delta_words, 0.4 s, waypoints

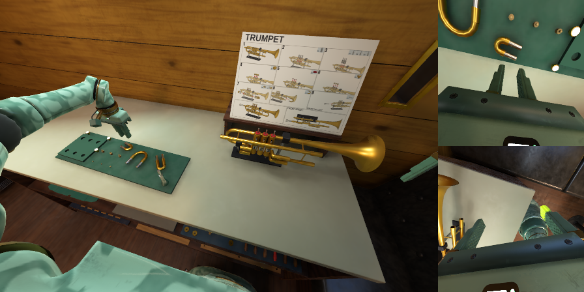R 423 284 110, 0 100 -1, 26 -1 -97, 110. L -417 467 489, 0 100 0, -96 0 29, 25. Base. Head 15 48. Camera 524, 0 74 67, 100 0 0

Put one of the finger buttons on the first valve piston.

R left 1 L left 1 B500547500 E499500
